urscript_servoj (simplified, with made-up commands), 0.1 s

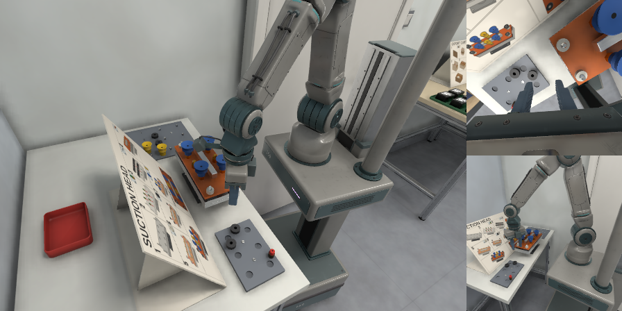R joints -26 13 0 126 -1 41 48, 401 168 124, 0 -1 -100, -36 -93 1, 38. Torso joints 526. Base. Camera 586 590 621, -30 -72 -63, -94 33 7
servoj([-0.4613, 0.2303, 0.0009, 2.2004, -0.0129, 0.7129, 0.8407])
rq_move(168)
set_torso([0.526])
set_base([0.000, 0.000, 0.0000])

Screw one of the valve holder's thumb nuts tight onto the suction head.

servoj([-0.4459, 0.3424, 0.0986, 2.1243, -0.0586, 0.6784, 0.5046])
set_base([0.000, 0.000, 0.0002])
